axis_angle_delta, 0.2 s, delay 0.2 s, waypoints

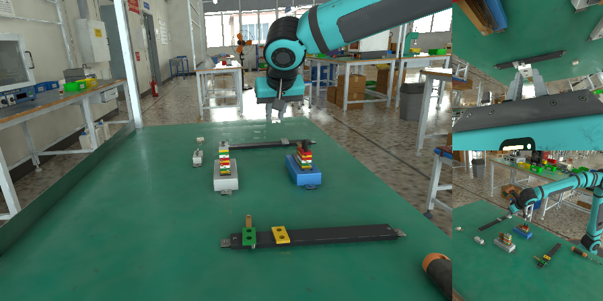R 732 -392 131, 12 -59 -80, 98 21 0, 21. Base. Camera 714 396 314, 18 -93 -33, -98 -17 -6

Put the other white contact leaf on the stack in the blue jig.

position: -6.1 9.0 -0.1; rotation: 0.20 0.06 0.98 1.0; gripper: 1.5
base: 0.0 0.1 0.0
